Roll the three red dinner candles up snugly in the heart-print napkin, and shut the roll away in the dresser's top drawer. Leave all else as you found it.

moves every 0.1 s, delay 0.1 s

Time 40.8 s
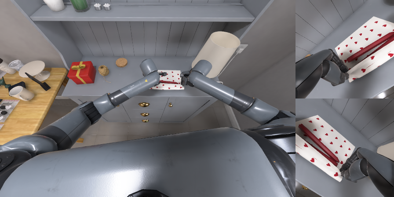C562 R562645358501597477500523597000t516543623i524551625m506549625r487547621e613583269 L503645359499597476500476403000t516460622i524450625m506454624r487453621e434599284

R499502516489499497500 L500501516489500500500i498519491
R499501516490499497500 L500502516490500500500
R499502515491499496500 L500502514492500500500
R499503512493498496500 L500502512494500500500
R499502511494498496500 L500502511494500500500
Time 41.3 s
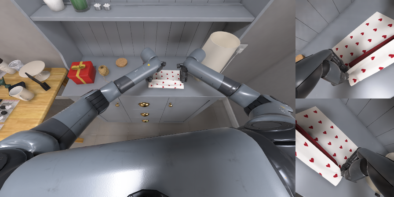C562 R562646366508591458500542591000t516543623i524551625m506549625r487547621e605583285 L503645366499591458500458409000t516459622i524449625m506454624r487453621e444590293

R499502509495498497500 L500502509495500500500
R500501506497499498500 L500501506
hold
hold
L500500499500500500500
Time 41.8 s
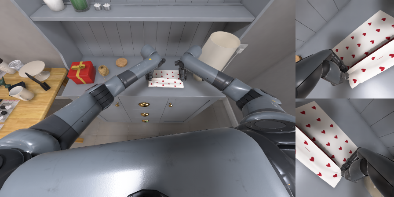C562 R562646369512587453500547588000t516543623i524551625m506549625r487547621e600583291 L503646370500588453500453412000t516459622i524449625m506454624r487453621e450585296

hold
hold
hold
hold
hold
hold
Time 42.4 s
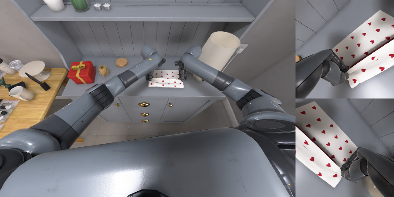C562 R562646369512588453500547588000t516543623i524551625m506549625r487547621e600583291 L503646370500588453500453412000t516459622i524449625m506454624r487453621e450585297

hold
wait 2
R500501501503501501500t505524488i499483492m500491495r500501500 L500499501507500500500t504477490i499517492m500506496r500499500
R500501502507501502500t503514495i499490496m500496497r500503500 L499500502512500500500t502487495i499509496m500500498r500496500
R500502504512501503500t502497500i500505500m500507499r499510501 L499502504511500500500t501503500i501495499m500489500r499489500
R500502507515501503500t501496501i500503500m500504499r499506500 L500503508507500500500t500503501i500497499m500492500r499493500
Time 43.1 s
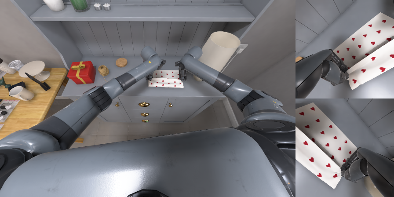C562 R562647370510590457500543590000t516543623i524551625m506550625r487548621e601584289 L503646370500592461500461408000t516458622i524448625m506453624r487452621e446588295

R501503509516501502500t501490501i501508499m500509500r499507500 L501502511508500499500t500510502i501489500m500487501r499493500
R501502509516501501500t501493501i500504499m500504500r500502499e508502485 L501501512511500499500t500508502i501494500m500494501r500496500
R500502507516500500500t500491500i501508499m500507500r499507500 L499501511513500500500t500509501i501491500m500492500r499492500
R499503506516500500500t500497500i500502500m500502500r500504500 L499500509513500500500t500503500i500499500m500498500r500496500
R499504504517500501500t500494500i501506500m500506500r499508500 L499502507514500500500t500505500i500495500m500495500r499493500
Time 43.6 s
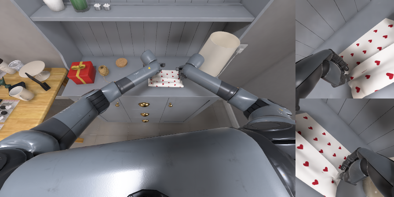C562 R562648375507599484500516599008t517534624i525559624m506559624r486557621e605586281 L503648376500598478500478402012t517467624i525439625m506439625r486440621e444590293

R500504503516500502500t500498500i500502500m500503500r500504500 L500504506514500500500
R500498508510500501500t500492500i501508500m500508500r499508500 L500506504513500500500
R499491515503501500500t500489500i501511500m500512500r499510500 L500504504512500499500t500502500
R496488523499501501500t500488500i501511500m500511500r499510500 L500499508508500499500t500507500i501494500m500494500r499494500
R493488527498502503500m500507500r499508500 L501493514t500510500i501490500m500490500r499490500
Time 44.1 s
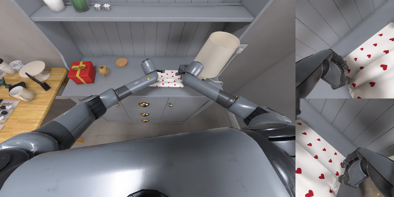C561 R561648380506600505501495600027t517525624i526569624m506569624r485569621e605589277 L503649381500600503499503400022t517472624i525434625m506434625r486434621e440595289

R493489526498502504500m500503500 L506488519499500500500e513484514
R494492521498502504500t500499500 L510487521498500500500
R497495511 L511488519498500500500
R499498503 L508490514498500500500
L505494507
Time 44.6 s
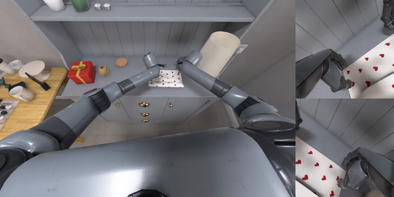C562 R558643391500600501504499600042t517517624i526576624m506576624r485577621e600589286 L506644390500600503499503400041t516482624i526424625m506424625r485424621e447588294

hold
hold
hold
hold
L500499500
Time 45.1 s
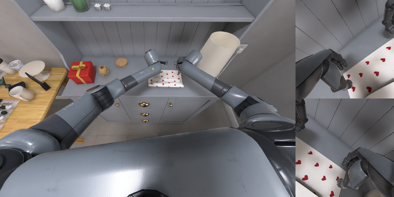C561 R558643391500600502504498600042t517518624i526576624m506576624r485577621e600589286 L507643392500600502499502400041t516482624i526424625m506424625r485424621e450586296

hold
hold
hold
hold
hold
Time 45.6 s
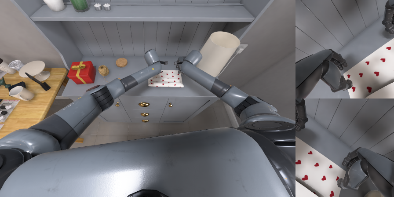C561 R558643391500600502504498600042t517518624i526576624m506576624r485577621e600589286 L507643392500600502499502400041t516482624i526424625m506424625r485424621e450586296

R500501500 L500501500
R500507500 L500508501
R500514500 L500515501
R500516500 L500516501
R500513500 L500513501e504498501
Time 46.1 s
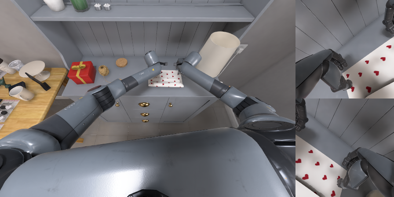C561 R559646391501600502504498600042t517518624i526576624m506576624r485577621e599590286 L507646392500600502499502400041t516482624i526424625m506424625r485424621e452586296

R500511499 L500510500e502497503
R499509500 L499509500e502497502
R499509500 L499510499e502499501
R500509500 L500509499e502499501
L500505500
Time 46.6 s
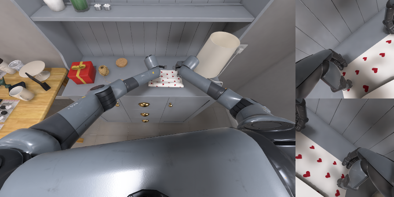C561 R558652392501600502504498600042t517518624i526576624m506576624r485577621e597592286 L507652392500600502499502400041t516482624i526424625m506424625r485424621e453585296

Lt501501500
L500505501
hold
hold
Rt501499500 Lt501502501
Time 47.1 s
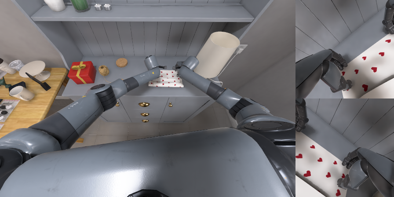C561 R558652392501600502504498600041t516518623i526576624m506576624r485577621e597592287 L507652393500600502499502400041t516482623i526424625m506424625r485424621e454584297

hold
R500504500 L500504501
R500503500i500501500r500497500 L500503500t501501500r500503500e498499501
R500503499t501506500i500497500m500498500r501494500 Lt501495500i500503500m500502500r501506500e497499501
R500503498t501513498i499493499m500496499 L500503498t501488498i500506499m500504499
R500503498t502523495i499488498m500494498 L500503497t502479495i499511498m500506498
R500503499t502522495i499488498m500493499r500497500 Lt502479495i499511498m500507498r500503500
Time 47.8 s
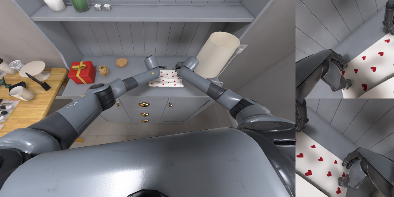C561 R558653391501600502504498600031t517525622i526571624m506573624r485571621e597592286 L507652392500600502499502400032t517476623i526428624m506427624r485429621e453584297

R500502499t502518495i499489498m500492499r500496500 L499502499t502481495i499511498m500507499r500504500
R500500497t500507499i500494499r500495500 L499501498t501488497i499508499m500507500r500505500
R500500496t498483506i501507503m500501502r500497500 L500500497t501494498i500506499m500505500r500505500
R500500497t498482506i501507503m500501502r500499500 L500500497t500499500m500504500r500505500
R500500498 L500501498t499504502i500501500r500505500
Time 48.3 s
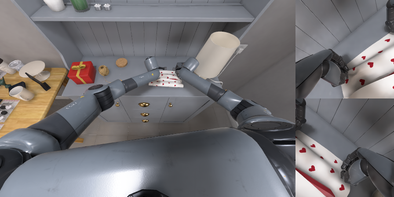C561 R558653390500600502504498600011t518537621i525563623m506566624r486566621e598592285 L507653391500600502499502400000t519454617i525441622m506437623r486435621e451585296

R500502498t499495501i500500501m500498500r500499500 L500501498t499505503i500499501m500501501
R500503498t500502500i500498500m500499500r500495500 Lt499505503r500503500
R500503497t501509498i500494498m500498499 L500500498t500501501i500501501m500501501r500503500
R500503497t502518494i499489496m500496498 L500501498t500498500i500502500m500502500
R501502497t503525490i499486495m500493497r500498500 L500501498t501494498i500505499m500503499r500502500
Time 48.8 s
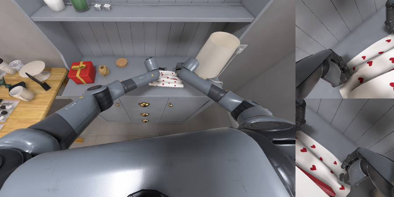C561 R558653389500600502504498600011t517536622i525562624m506565624r486562621e598592284 L507653390500600502499502400002t518459621i525441623m506439623r486441621e450586296

R500501498i499489496 L499501498t501492498i500505499m500504500r500502500
R500500498m500496499r500499500 L499501498t501489496i499507498m500504499
R500500498t502511495i499491497m500497500r500498500 L500501497t502486494i499509497m500505499r500502500
R500500498t499487506i500504502m500503503r500497500 L500501497t502484493i499511496m500505498r500503500
R500500498t499488506i500502502m500500503 L500501498
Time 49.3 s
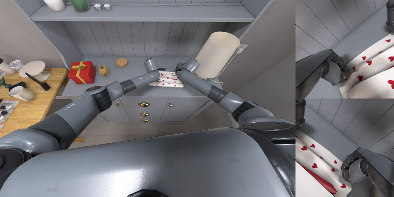C561 R558653387501600502504498600000t518549618i524557622m506558622r486560621e599593283 L507653388500600502499502400000t517453619i524444623m506445622r487443621e448587296

R500501498t499492505i500501502m500499502r500495500 L500501498t503485493i499512496m500504499r500502500
R500501498t500500502i500499501m500497501r500495500 L500501498i499513495m500505499r500502500
R500502497i500497500m500496500r500495500 L500502498t503485493
Rt500502501i500495500m500495500r500495500 Li499514494m500505498r500502500
Rt500502501m500495500r500495500 Lt503484492m500505498
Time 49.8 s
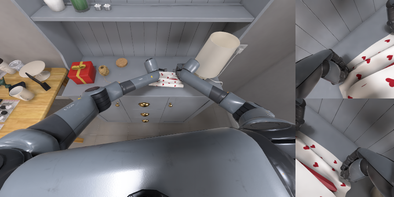C561 R558653386500600502504498600000t517543623i524557624m506556625r487553621e599593282 L507653387501600502499502400000t517451619i524444623m506446623r487447621e447587295

Rt500502501i500495500m500495500r500495500
R500501500t500502500i499494500m500494500 L500500500
R500497499i499493499m500494499 L500495499m500505498
R500492498t500503499i499493498m500497499e506494500 L499490498r500501500
R500487496t502516495i499490496m500495497 L500487496
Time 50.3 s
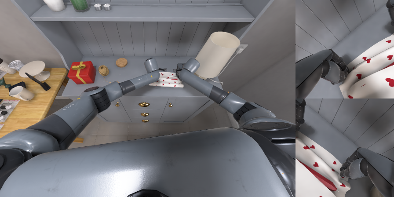C562 R558652386501600502504498600000t516542625i524553626m506550626r487548621e600592281 L507651387500600502499502400000t517451619i524444623m506447623r487448621e446587295

R500486494t504528489i499485494m500493496 L499487494t500510504i500497501m500498501
R500487493t505534484i499482491m500491494 L499487493t500506504i500501501m500502501r500504500
R501490494 L499489494i500502501
R501495496t501500500i500498499m500500499r500502500 L499494497t500500502i500504501m500504501
Rt501496500r500504500 Lt500497500i500505500m500505500
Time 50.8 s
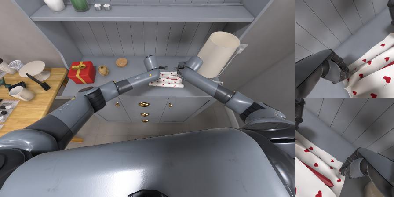C561 R558645383501600502504498600000t516547624i524553625m506551625r487547621e603589280 L507645384500600502499502400000t517458623i524444625m506448624r487452621e441587295

Lt500496500i499506499m500505500
Lt500495499i499507498m500502499
Rt501503499i500496499 Lt502485494i499509496m500505497
Rt501503499i500497499 Lt503474489i499515494m500508495
Ri500498499 Lt505468484i498519491m500511494
Rt500502499
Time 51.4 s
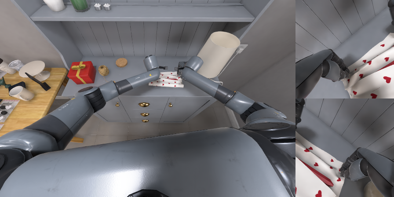C561 R559645383501600502504498600000t516542624i524552625m506551624r487551621e604589280 L507645384500600502499502400000t516456624i524447625m506450625r487452621e441587295

hold
Rt500503499m500499500
Ri500497499 Lt505471486
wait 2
Ri500498499
hold
Lt505473486i499518492m500510495
L499500503t503485493i499508496m500501498r499493501
L498500506t501509500i501492500m500490500r498480502
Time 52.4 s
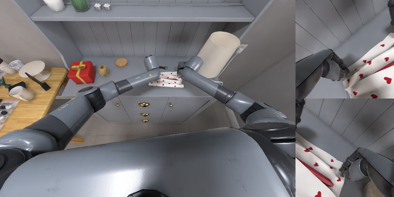C561 R558645383500600502504498600000t516542623i524553625m506551625r487551621e604589280 L507645384500600502499502400000t516454623i524447625m506450625r487452621e441587295

L498500507t501522501i501485500m500481499r498481500
L498500506t501519501i502483500
L497501506t500517501m500488500r499493498
L497500506t500508500r500495499
L497500507
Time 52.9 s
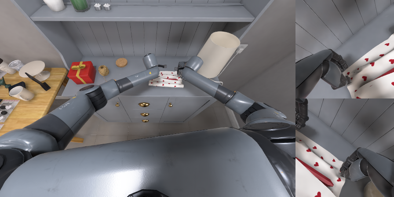C561 R558645383500600502504498600000t516542623i524553625m506551625r487551621e604589280 L505646388500600502499502400028t517475624i526429625m506430625r485431621e443586296

L498500507501500500500m500499500
L498500507
L499501506
L499506503
L500510500
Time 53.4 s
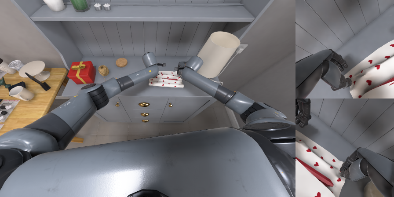C562 R559645383501600502504498600000t516542623i524553625m506551625r487551621e604589280 L504646391500600502499502400032t517477624i526428625m506429625r485429621e445585297

Rt500502499 L499512500
L500512500
L500512500
Rt500503498m500499499 L500510500
L500505500
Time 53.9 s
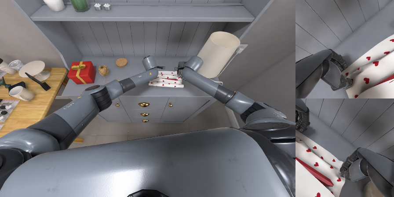C561 R559645383501600502504498600000t516542623i524553625m506551625r487551621e604589280 L504652391500600502499502400032t517478624i526428625m506429625r485429621e448586296

L499504499
Rt501503499 Lt500501500
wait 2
Lt500502500
Lt500499500i500502500m500501500r500504500
L500504499t501491498i499506498m500503499r501506500
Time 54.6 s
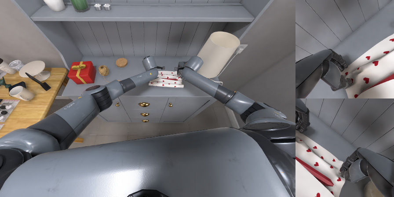C561 R559645383500600502504498600000t516542623i524553625m506550624r487551621e604589280 L504652392500600502499502400032t517477623i526428625m506429625r485429621e448586296

L500503498t502482496i499511497m500505498
L499503498t503473492i499515496m500508498r500504500
L499502498t503476492i499513497m500507498
Lt502484494i499510498m500507499r500503500
L500500497t501489496i499509498m500506499r500504500
